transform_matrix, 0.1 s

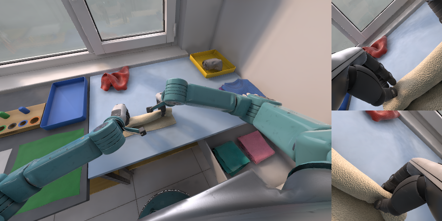R 515 -119 738, -10 6 -99, 99 -5 -10, 6, tips 16 31 125, 22 53 126, 5 52 126. L 527 41 746, 27 -6 -96, -96 5 -27, 5, tips 15 -35 124, 22 -54 126, 4 -56 125. Base. Head -20 54. Camera 203 -25 1203, 55 -20 -81, -34 -94 0
right matrix: 0.058 0.993 -0.101 0.515 0.997 -0.052 0.059 -0.119 0.053 -0.104 -0.993 0.738; gripper: 0.006; thumb: 0.016 0.031 0.125; index: 0.022 0.053 0.126; middle: 0.005 0.052 0.126
left matrix: -0.065 -0.961 0.269 0.527 -0.997 0.049 -0.065 0.041 0.049 -0.273 -0.961 0.746; gripper: 0.005; thumb: 0.015 -0.035 0.124; index: 0.022 -0.054 0.126; middle: 0.004 -0.056 0.125
base: 0.000 0.000 0.000
head: -0.351 0.951

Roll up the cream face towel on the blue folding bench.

right matrix: 0.057 0.993 -0.102 0.515 0.997 -0.052 0.059 -0.119 0.054 -0.105 -0.993 0.738; gripper: 0.000; thumb: 0.016 0.047 0.121; index: 0.020 0.043 0.123; middle: 0.005 0.047 0.124
left matrix: -0.061 -0.978 0.198 0.528 -0.997 0.050 -0.062 0.040 0.051 -0.201 -0.978 0.749; gripper: 0.024; thumb: 0.015 -0.027 0.125; index: 0.021 -0.066 0.126; middle: 0.004 -0.066 0.126
